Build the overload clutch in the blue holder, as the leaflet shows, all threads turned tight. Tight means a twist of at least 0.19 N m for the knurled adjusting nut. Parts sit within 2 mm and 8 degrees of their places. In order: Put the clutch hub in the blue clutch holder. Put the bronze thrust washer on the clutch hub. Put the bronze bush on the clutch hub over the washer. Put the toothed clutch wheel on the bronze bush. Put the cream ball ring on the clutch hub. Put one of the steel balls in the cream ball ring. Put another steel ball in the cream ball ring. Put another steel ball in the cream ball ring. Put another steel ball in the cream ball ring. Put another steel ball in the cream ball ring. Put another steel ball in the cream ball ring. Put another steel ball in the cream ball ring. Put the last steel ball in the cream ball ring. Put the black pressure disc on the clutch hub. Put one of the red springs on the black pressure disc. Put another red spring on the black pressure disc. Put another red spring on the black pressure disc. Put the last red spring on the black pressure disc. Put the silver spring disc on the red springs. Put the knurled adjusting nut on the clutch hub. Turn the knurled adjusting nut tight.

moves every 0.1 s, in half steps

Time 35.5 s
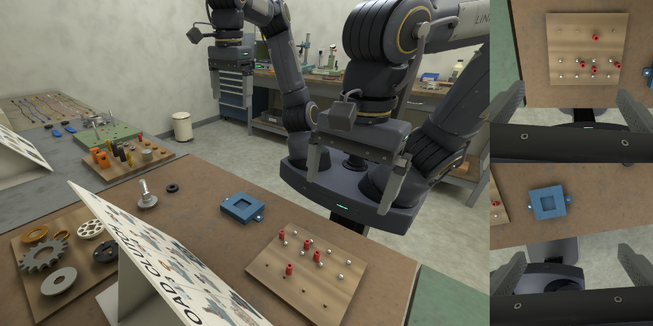C529 R489537404500600500431500572110e522488474 L539557330500600500430500572110e612490356

R502498500 L502498500
R502504502 L502504500
R502518502e500518500 L502518502e498518500
R502534502e500536500 L502534502e500536500
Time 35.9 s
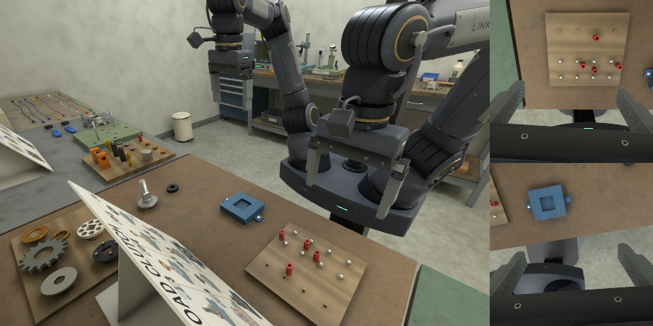C529 R489540404500600500431500572110e522489474 L539560330500600500430500572110e612491356

R502544500e500544500 L502544500e500544500
R502550500e500544500 L502552500e498544498
R502546500e500542500 L502548502e498542498
R502538500e500540500 L502538502e500540500
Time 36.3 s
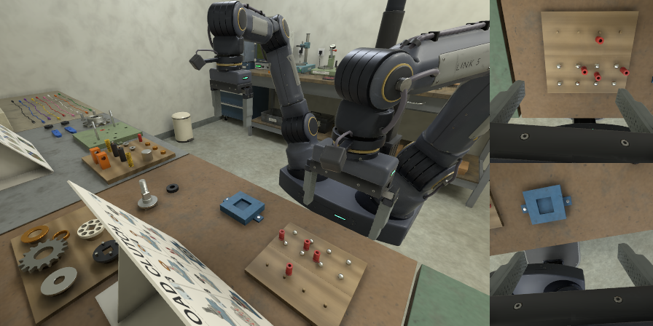C529 R489551404500600500431500572110e522499474 L539571330500600500430500572110e612501356

R502536502e500540500 L502534500e500540500
R502528502e498540500 L502528500e500540500
R502514500e498528498 L502514500e500528502
hold
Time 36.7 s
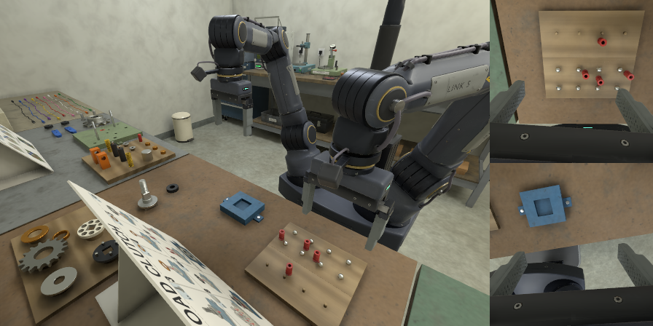C529 R489556404500600500431500572110e522507474 L539575330500600500430500572110e612509356

hold
hold
R502500502
hold
B499498504
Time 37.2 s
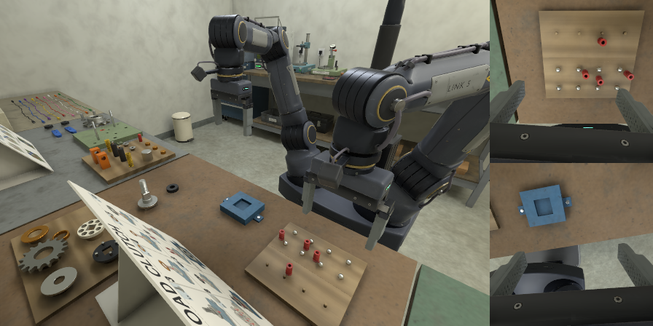C529 R489556404500600500431500572110e522507474 L539575330500600500430500572110e612509356

B497494512
B496488522
B494483532
B492478540
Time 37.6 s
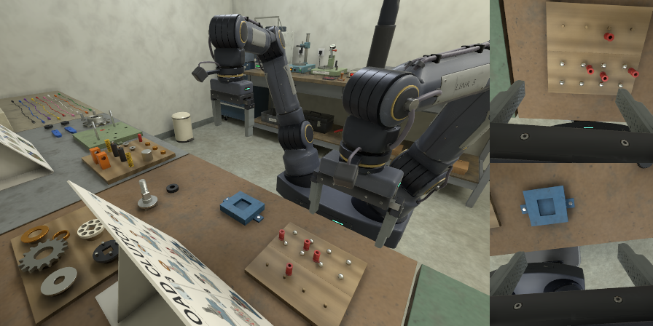C529 R489556402500600500426500568110e518507474 L544575331500600500426500567110e615509362

B490474548
B489470556
B488467563
B488464568
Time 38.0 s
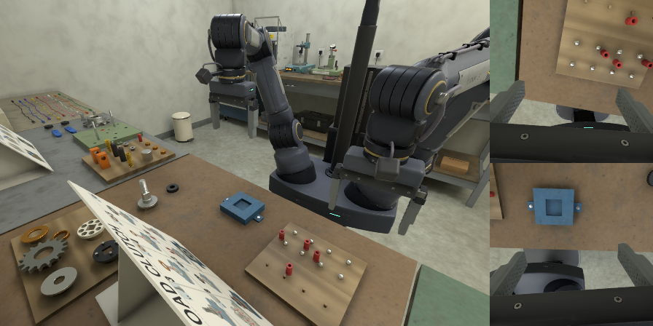C529 R490556397500600500416500554110e507507473 L556575336500600500416500554110e621509379

B487460574
B486459575
B486458578
B486457580
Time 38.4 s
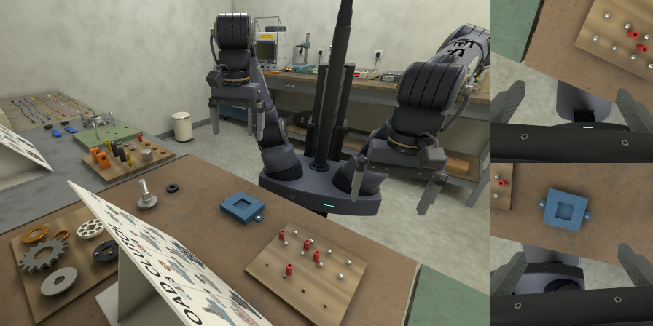C529 R493556391500600500407500536110e492507468 L569575345500600500407500536110e625509403

B486457580
B486459576
B487461573
B488464567
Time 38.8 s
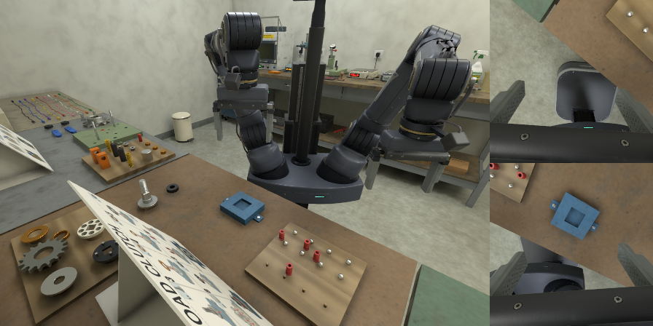C529 R497556385500600500401500510110e478507460 L584575361500600500400500510110e623509428

B488466564
B489469559
B490474548
B492479540
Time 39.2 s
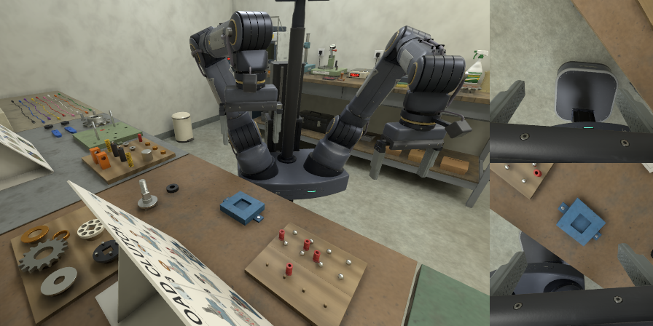C529 R502556381500600500400500492110e469507452 L591575372500600500400500492110e617509446

B494483533
B496488522
B497493514
hold
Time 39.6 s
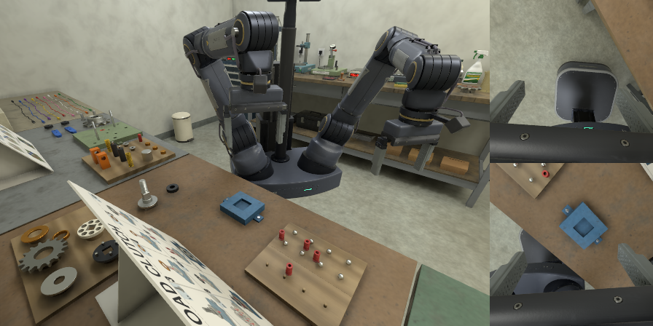C529 R504556380500600500401500485110e466507447 L593575378500600500401500484110e614509453

hold
hold
hold
hold
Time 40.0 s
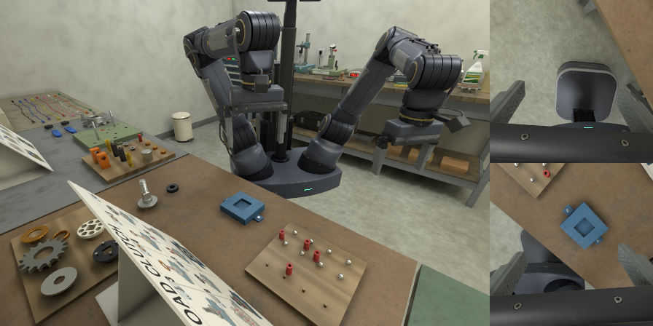C529 R504556380500600500401500485110e466507448 L594575378500600500401500484110e614509453

R476508507500506500460 L518488520500496500500
R449516510500512500460 L539480539500490500500
R427522515500518500460 L557478557500486500500
R413528516500522500460 L569482568500484500500
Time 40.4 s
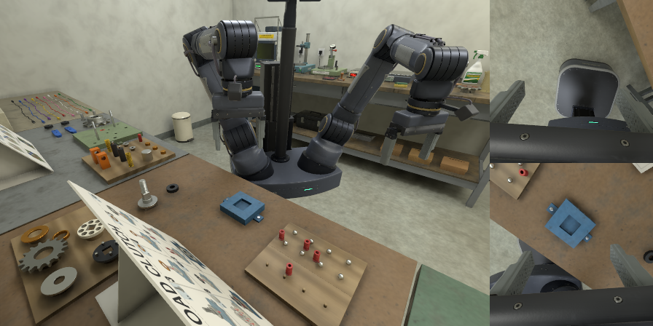C529 R492560382500600500400500495084e464506453 L603572387500600500403500476110e617507462

R407530515500524500460 L574482573500482500500
R407530515500524500460 L574482573500482500500
R407530515500522502466 L574484573500482500500
R403532516500524502500 L578484576500482500500
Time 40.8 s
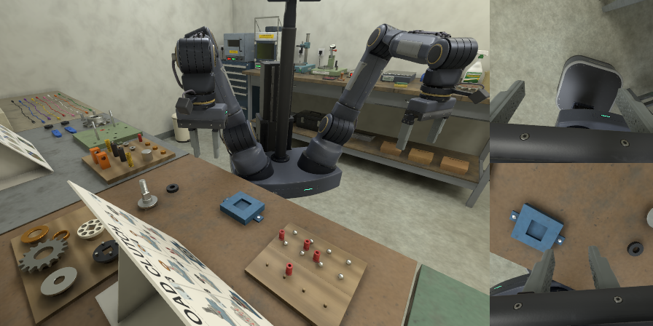C529 R473567384500600500401500511040e463506462 L618569401500600500407500465110e620506480

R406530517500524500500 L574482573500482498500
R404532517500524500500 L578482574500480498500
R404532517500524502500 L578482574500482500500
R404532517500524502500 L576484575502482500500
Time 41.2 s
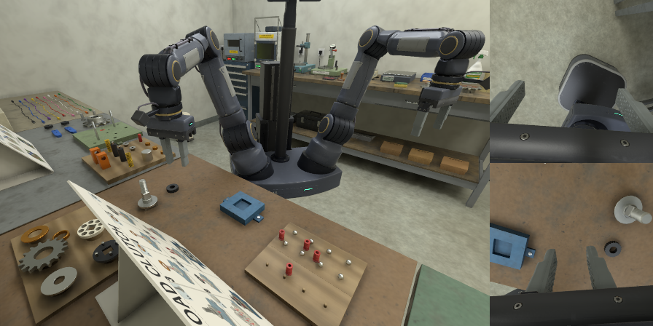C529 R450575388500600501405500532035e464506464 L637565419499600499413499450110e619507494

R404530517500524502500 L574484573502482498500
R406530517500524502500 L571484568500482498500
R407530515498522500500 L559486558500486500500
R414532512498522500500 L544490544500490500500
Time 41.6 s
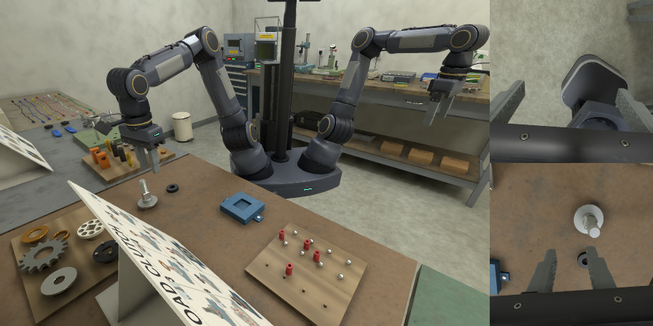C529 R429582392501600500412501548035e463506460 L651562433499600500420499440110e616508502

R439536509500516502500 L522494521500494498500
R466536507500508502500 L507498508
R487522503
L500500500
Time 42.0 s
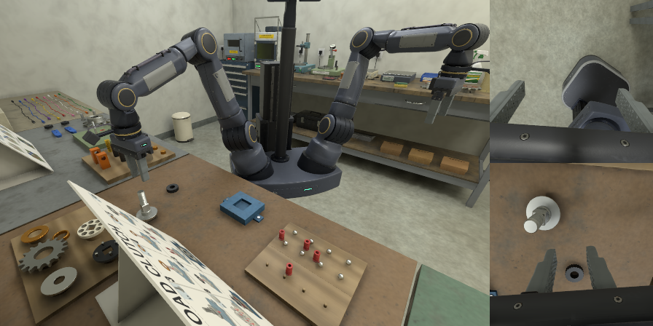C529 R422588392500600500415500553035e462507456 L653561435500600500421500439110e615509503

R500498502
hold
hold
R509494477500510500500
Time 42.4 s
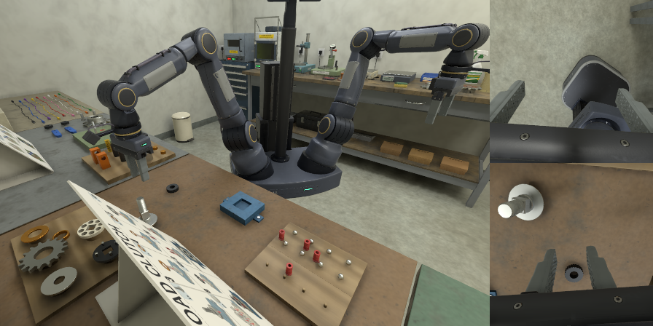C529 R422588392500600500416500554035e462507456 L653561435500600500421500439110e615508503

R517488450500520500500
R522486433502526500500
R526486428500530500500
R521502441500524500500
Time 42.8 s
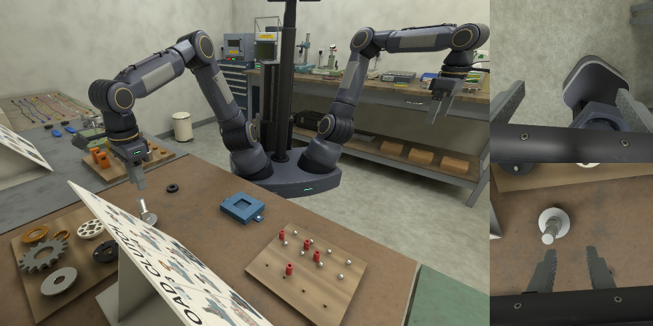C529 R426585379500600500427500568035e461509447 L653561435500600500421500439110e615508503

R514516464500516500500
R505514485
hold
R500500502
hold
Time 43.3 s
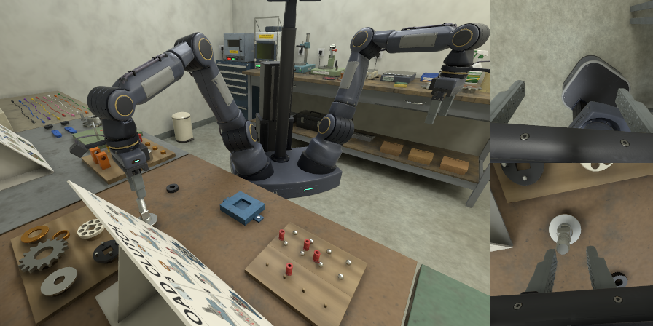C529 R428588374500600500432500573035e460510442 L653561435500600500421500439110e615508503

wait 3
R499496504
hold
R500498502
hold
hold
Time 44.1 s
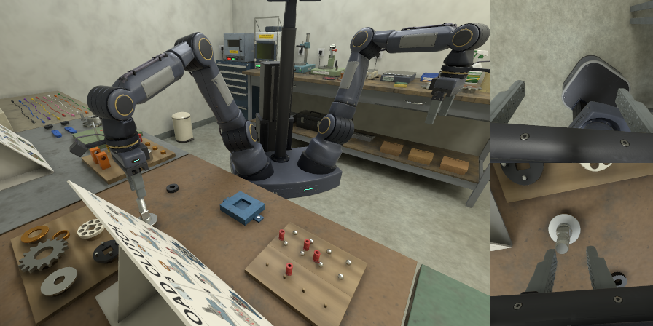C529 R428588374500600500432500573035e460510443 L653561435500600500421500439110e615508503

R506508491498504500500
R508520481498506500500
R507532485
R503542495
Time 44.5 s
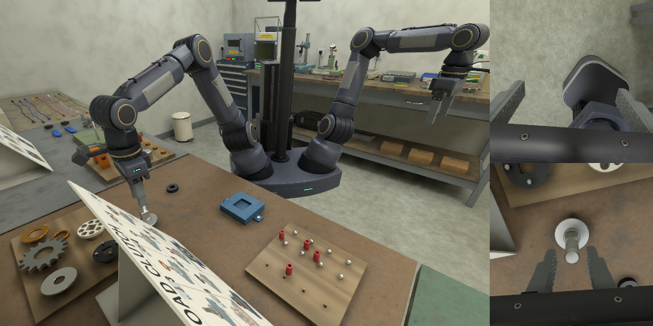C529 R429593371500600500433500575035e460511440 L653561435500600500421500439110e615508503

R500548502
R499548504
R500540502
R500528502
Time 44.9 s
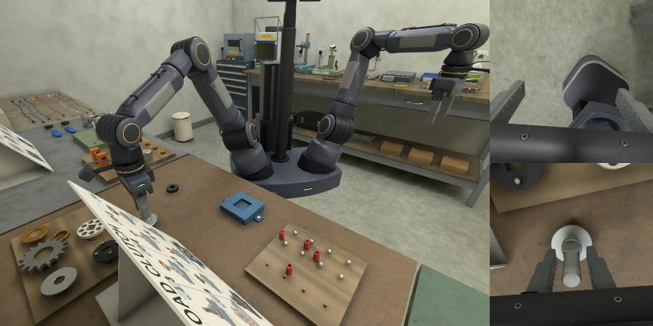C529 R429602371500600500433500575035e459512437 L653561435500600500421500439110e615508503

R500516502
hold
hold
hold
R502498502500500500473
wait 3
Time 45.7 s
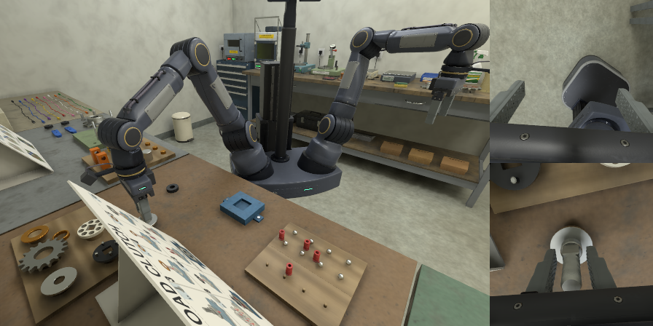C529 R429604371500600500433500575035e459513436 L653561435500600500421500439110e615508503

hold
hold
hold
hold
R508488502
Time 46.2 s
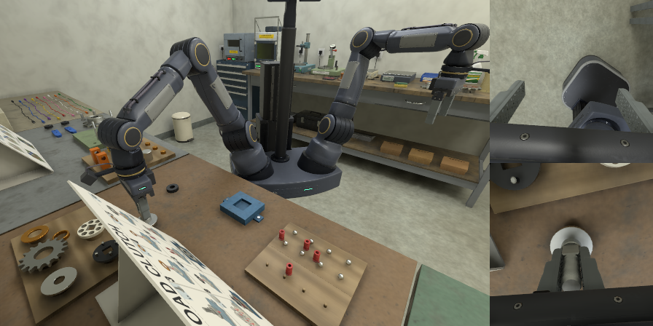C529 R429604371500600500433500575018e459513436 L653561435500600500421500439110e615508503

R522468505
R549458510500498500500
R582466517500496500500
R602480522500494500500
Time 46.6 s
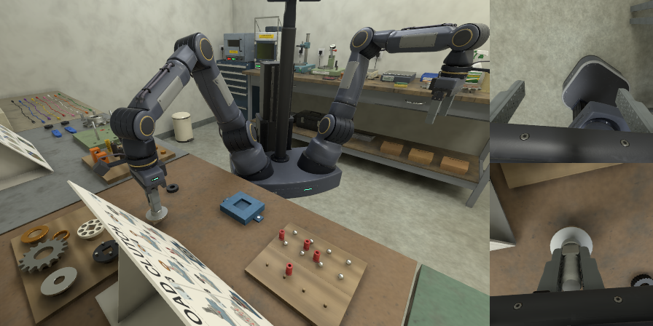C529 R440598373500600500432500574018e461510442 L653561435500600500421500439110e615508503

R608484521
R608486521500496498500
R606488520500494498500
R606488520500494500500
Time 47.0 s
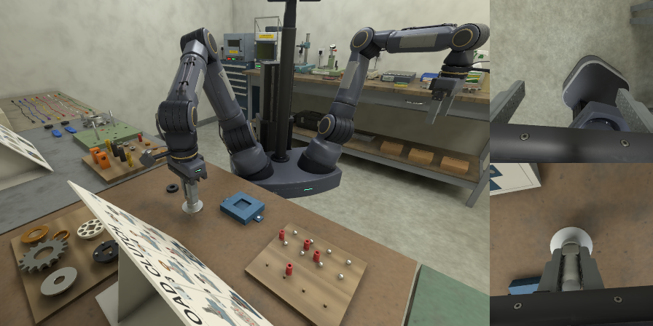C529 R464596377500600500429500571018e464507450 L653561435500600500421500439110e615508503

R606486520500496500500
R602486522500496498500
R604486522500494498500
R590496519
